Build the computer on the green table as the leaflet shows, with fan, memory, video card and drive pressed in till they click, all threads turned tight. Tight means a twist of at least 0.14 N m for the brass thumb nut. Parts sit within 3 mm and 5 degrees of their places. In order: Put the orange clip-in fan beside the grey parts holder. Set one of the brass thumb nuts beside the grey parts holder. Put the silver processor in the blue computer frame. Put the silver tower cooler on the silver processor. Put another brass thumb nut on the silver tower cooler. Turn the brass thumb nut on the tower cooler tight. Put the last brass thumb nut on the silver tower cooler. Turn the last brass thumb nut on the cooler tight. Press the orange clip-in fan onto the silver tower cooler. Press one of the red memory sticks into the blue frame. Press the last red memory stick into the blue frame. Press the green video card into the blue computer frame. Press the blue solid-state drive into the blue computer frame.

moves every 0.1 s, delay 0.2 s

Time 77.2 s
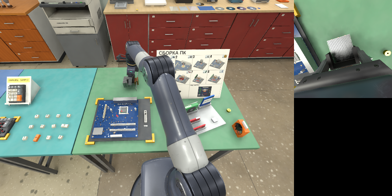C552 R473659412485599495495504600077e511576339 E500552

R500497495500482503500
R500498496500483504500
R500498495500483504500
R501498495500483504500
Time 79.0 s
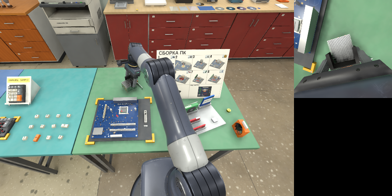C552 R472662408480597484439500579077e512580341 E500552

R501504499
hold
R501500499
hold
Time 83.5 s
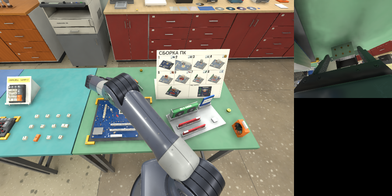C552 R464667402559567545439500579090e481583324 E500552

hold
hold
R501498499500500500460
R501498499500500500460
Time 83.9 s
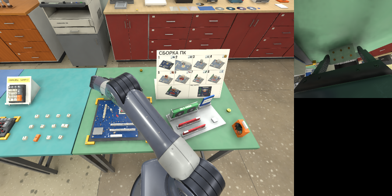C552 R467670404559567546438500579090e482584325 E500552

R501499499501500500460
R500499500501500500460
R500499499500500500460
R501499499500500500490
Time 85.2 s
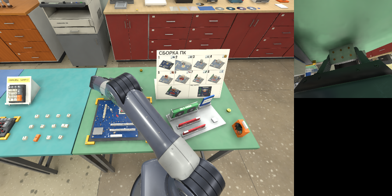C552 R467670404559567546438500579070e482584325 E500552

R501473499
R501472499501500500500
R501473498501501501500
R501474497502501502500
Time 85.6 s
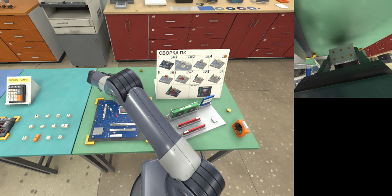C552 R467659404559567546438500579070e483579323 E500552

R500474496502502504500
R500476494503504508500
R500478492505505512500
R500483491506506514500
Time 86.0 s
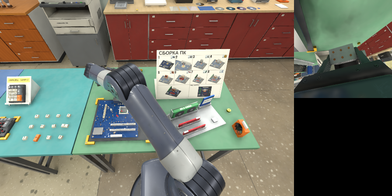C552 R467648403556569546441495580070e486571321 E500552

R500489490506507515500
R499492489505508516500
R499491489505508516500
R499491489505508515500
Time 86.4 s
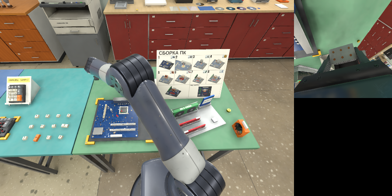C552 R467643399544577547452476584070e491561316 E500552

R499491489504508515500
R499491489504508516500
R499491489503509516500
R499491489503509516500
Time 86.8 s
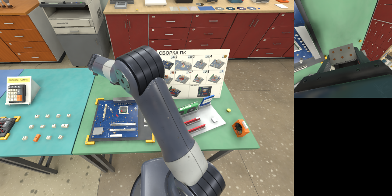C552 R466639395528584547474459587070e499550310 E500552

R499491490502509516500
R500490489502509515500
R499491489502509515500
R499492489501509515500
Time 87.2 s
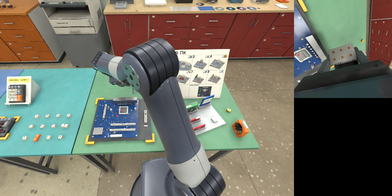C552 R465636390514587547498453588070e505544305 E500552

R500492489501510515500
R500492488501511515500
R500493487501512514500
R500494488501512513500
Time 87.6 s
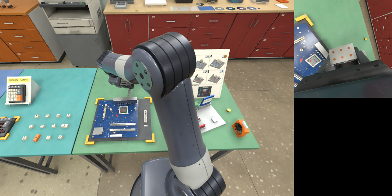C552 R464633386502588547519453586070e509540301 E500552

R500495488501512513500
R501497487501513513500
R501497487501514512500
R501498487501514512500
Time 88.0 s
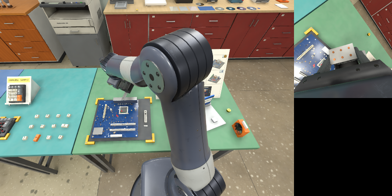C552 R464632380491587549548460578070e514535295 E500552

R502499486501514511500
R502500486501515510500
R502501487501516510500
R502503487502516509500
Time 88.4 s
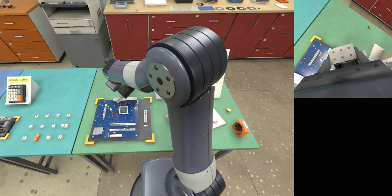C552 R464632375488584553570470565070e516533291 E500552

R503504486502516509500
R503504486503516509500
R503504487503517509500
R502504486503517509500
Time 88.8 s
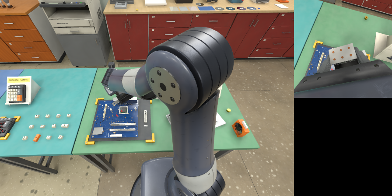C552 R465634369490581558587479545070e516532288 E500552

R503504486503517509500
R503505486503516509500
R502505487504515509500
R502504489504513509500
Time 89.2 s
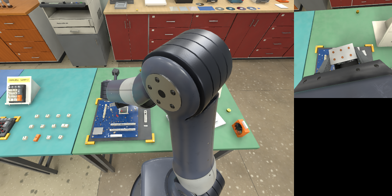C552 R465637363494577563597490521070e514532286 E500552

R502505491503511507500
R502508494501506504500
R501511497
R502507500
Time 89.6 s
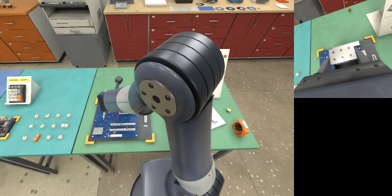C552 R465639359497574567600499505070e512532285 E500552

R502501500500501500500
hold
hold
hold
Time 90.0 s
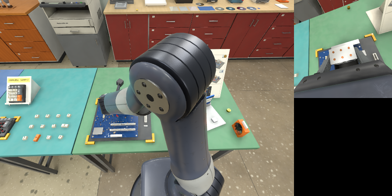C552 R466642359497575567600500504070e510533286 E500552

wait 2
R501502499
R500504499499500501500
R501504499
R501502499
R501502499
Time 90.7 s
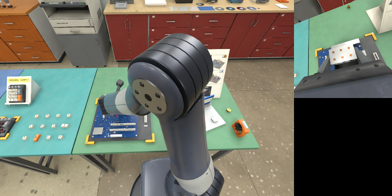C552 R466643359497575566600500504070e509534287 E500552

R501502499
R501502500
R501503500
R501504499
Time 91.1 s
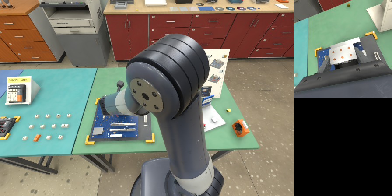C552 R466645359497575566600500504070e508534288 E500552

R501503499
R501502499
R501501500
R501500500
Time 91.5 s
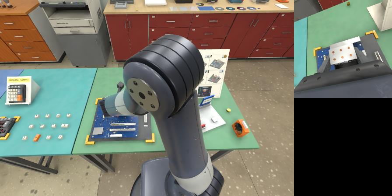C552 R466647359497575566600500504070e507535289 E500552

hold
R501499499
hold
R501500499500500500510
hold
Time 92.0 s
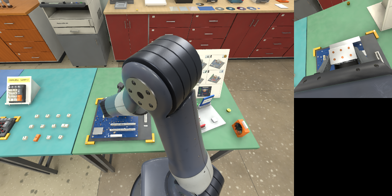C552 R466648359497575566600500504070e507535289 E500552

hold
R501499500
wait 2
R501488499
R502477500
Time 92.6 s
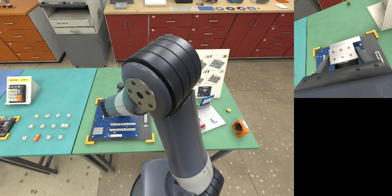C552 R465648359497575566600500504080e507535289 E500552

R503472506499500501500
R505474515497500503500
R508486529496501505500
R510498541494501507460
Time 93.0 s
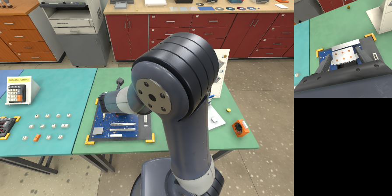C552 R466640360497576565600501504080e512532286 E500552

R511505548493501508460
R512507549493501508461
R513508549494502507500
R513509548495502506500
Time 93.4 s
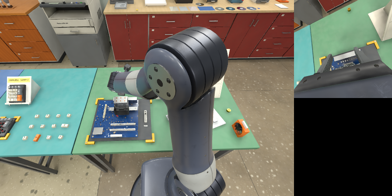C552 R469637377490580559599511502066e515534293 E500552

R513511549496503504500
R513511549497503502500
R513512548498504500500
R514513548499505498500
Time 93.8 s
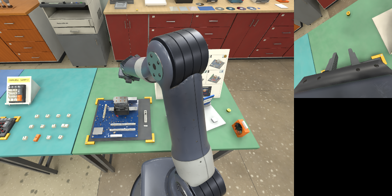C552 R475642399485584553598519497036e515541309 E500552

R515515548501506495500
R516516548502507494500
R515517547503507493500
R516517547503507492500
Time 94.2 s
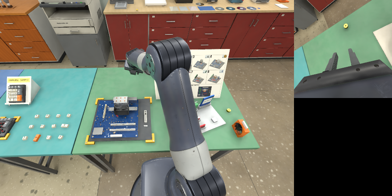C552 R480648421492585552598516489036e514554324 E500552

R515516546504507491500
R514515543504506492500
R510513531503504494500
R507511518503503496500
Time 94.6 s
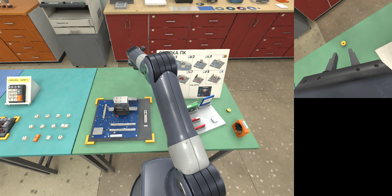C552 R487656442507584555598505479036e511573337 E500552

R503508508
R501506501
R500503499
R500501499
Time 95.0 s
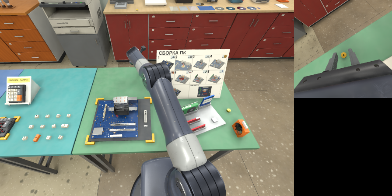C552 R490662452515581557597500475036e510587343 E500552

hold
hold
R501499499
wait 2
R500508499500501500500
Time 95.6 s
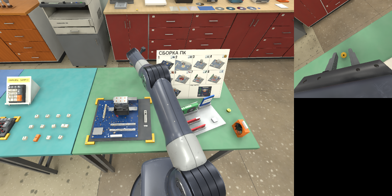C552 R490663452515581557597500475036e510588343 E500552

R498516499499501500500
R498518500
R500514499
R501507499
hold
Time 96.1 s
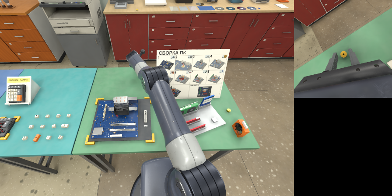C552 R489669452515581556597500474036e509592345 E500552

hold
R501499499500500500464
hold
hold
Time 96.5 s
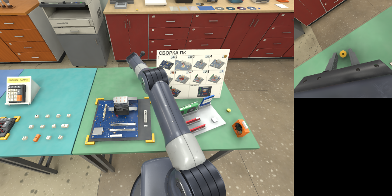C552 R489671452515581556597500474036e509593345 E500552

hold
hold
hold
hold
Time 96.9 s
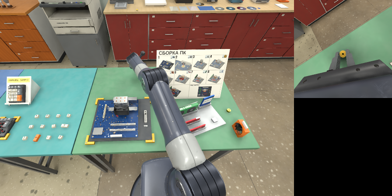C552 R489671452515581556597500474020e509593345 E500552

hold
R499490495500500501500
R496481489500499502500
R490473477499498505500
R485470466497497507500
R482468459497495508500
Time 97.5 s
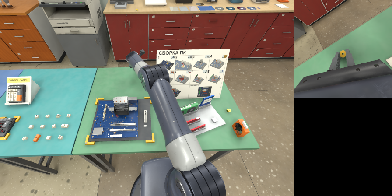C552 R487666449513582556597502475019e509588343 E500552

R481468458497495509500
R480467458497495509500
R480468457497495509500
R480469456497495508500
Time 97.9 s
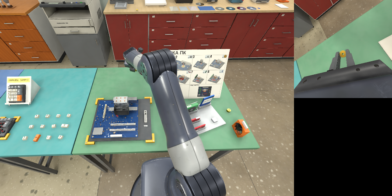C552 R479652432499585553597513481019e510566332 E500552

R480471456498496507500
R479475454499496505500
R479479452499497503500
R480484451500498500500
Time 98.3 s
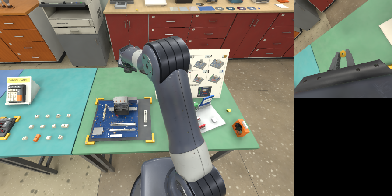C552 R470639413486585551596524487019e512550318 E500552

R481489451501498497500
R480494450502499494500
R481498450503500492500
R482501451503501491500
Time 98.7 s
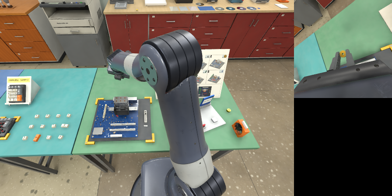C552 R461633391486585551597522491019e512540304 E500552

R482504451503501490500
R482508452504501490500
R484512457504501491500
R489520470502500493500
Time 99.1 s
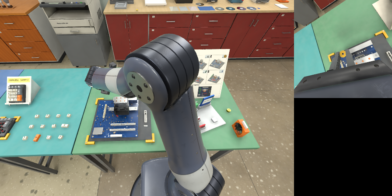C552 R452635369498583555599508491019e507536293 E500552

R495529484501500496500
R499534493
R500534498
R500527500
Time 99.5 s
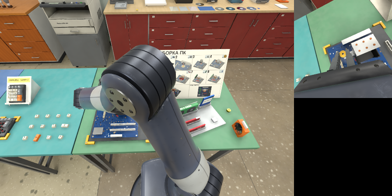C552 R448645358506581558600499490019e498539289 E500552

R501519500
R501510499
hold
hold
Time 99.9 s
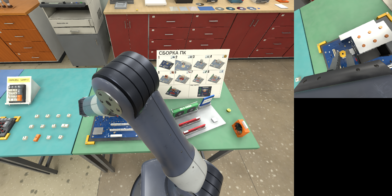C552 R448656358506581558600499490019e492544293 E500552

hold
R501499500
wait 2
R501502501
R502505502
R502505501
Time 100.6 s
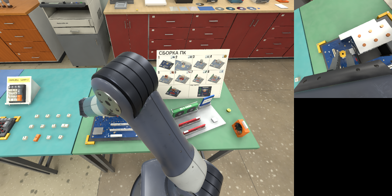C552 R448657358506581558600500491019e492545293 E500552

R501504500
R501503500
R501502500
R501502499
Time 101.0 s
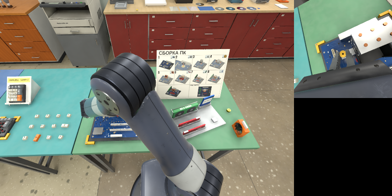C552 R448659358506581558600500490019e491546294 E500552

R501504499
R501505499
R501507499
hold
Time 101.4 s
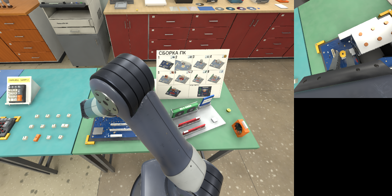C552 R448660358506581559600500490019e490547295 E500552

hold
R501504500
R501501499
R501499499
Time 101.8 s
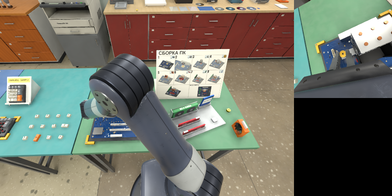C552 R448660358506580559600500490019e490547295 E500552

R501497499
R501495500
R501497499
hold
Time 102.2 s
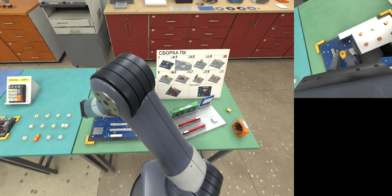C552 R448659358506581558600500490019e491546294 E500552

R501501499
R501502499
R501502500
R501503500
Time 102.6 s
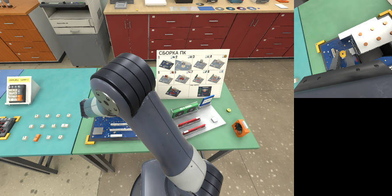C552 R448659358506581558600500490019e491546294 E500552

R501504500
R501503499
R501503499
hold
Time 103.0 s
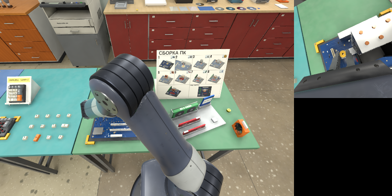C552 R448661358506581558600500490019e490547295 E500552

hold
R501501500500500500510
hold
hold
hold
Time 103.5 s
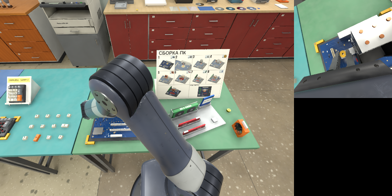C552 R448661358506581558600500490021e490547295 E500552

R501500499498500500500
R501500499495500500500
R501500500491500501500
R501500500487500502500
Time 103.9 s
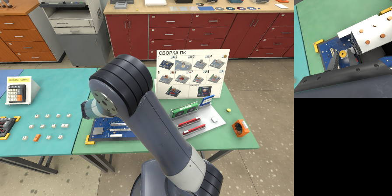C552 R448662358506582557600499490029e490547295 E500552

R501500499484500502500
R501499499483500502500
R501499499482500502500
R500499498483500502500
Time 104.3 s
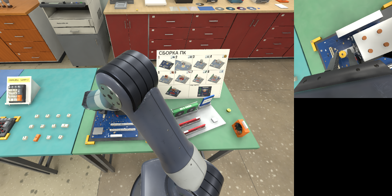C552 R448662358504591541600500490029e493547298 E500552

R500499498483500502500
R501499498483500502500
R501498499486500502500
R501498499490499501500
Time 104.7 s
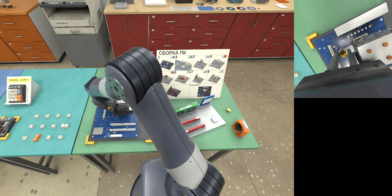C552 R448662357502599517599499490029e495548304 E500552

R500499499494488500500
R501499499497469500500
R501500499499456500500
R501499500500451501500
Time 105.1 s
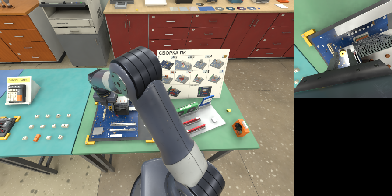C552 R448661357501600500600499498029e495551308 E500552

R501499500500450501500
R501499499500450500500
R501500499500451500500
R501500499500451500500
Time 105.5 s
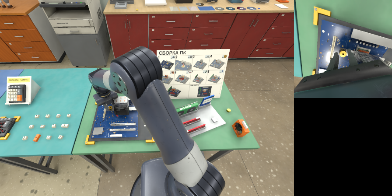C552 R448661357500600500577500564029e495551309 E500552

R501499500500451500500
R501499499500450500500
R501500499500451500500
R501499499500451500500
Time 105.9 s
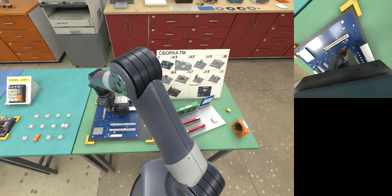C552 R448661357501600500512500599029e495551309 E500552

R501499500500451500500
R501499500500450500500
R501500500499451501500
R501499499499450501500
